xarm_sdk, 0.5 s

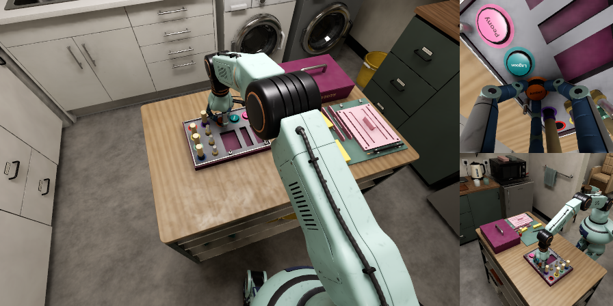R 589 320 35, 0 0 -100, -82 57 0, 30, tips 0 -23 146, 20 11 146, -20 12 146. Base. Head 7 59. Camera 37 218 701, 52 6 -85, 12 -99 0
arm.set_servo_cartesian([588.6, 319.8, 35.5, -179.9, 0.3, -125.1])
arm.set_gripper_position(181)
arm.move_thumb(0.0, -23.3, 146.2)
arm.move_index(19.6, 11.2, 145.6)
arm.move_middle(-20.5, 11.7, 146.3)
base.move(0.0, 0.0, 0.0)
head.move(7.1, 58.7)

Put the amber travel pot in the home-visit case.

arm.set_servo_cartesian([588.6, 319.9, 35.6, -179.9, 0.3, -125.1])
arm.set_gripper_position(265)
arm.move_thumb(0.0, -30.5, 146.6)
arm.move_index(26.3, 15.3, 146.1)
arm.move_middle(-27.1, 14.9, 146.6)
base.move(0.0, -0.1, 0.0)
